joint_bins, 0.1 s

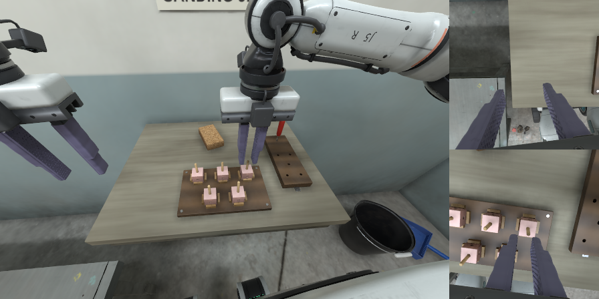R joints 110 37 -87 111 -70 98 -96, 384 -126 99, 0 0 -100, -14 -99 0, 21. L joints 113 50 -85 110 113 -106 63, 389 218 138, 0 0 -100, 0 -100 0, 57. Torso joints 196. Base. Head -12 44. Camera 150 -17 369, 70 -15 -69, -21 -98 0

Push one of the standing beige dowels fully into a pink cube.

129 123 130 135 131 126 139 41 128 128 128 128 128 128 128 114 128 128 128 128 128 128
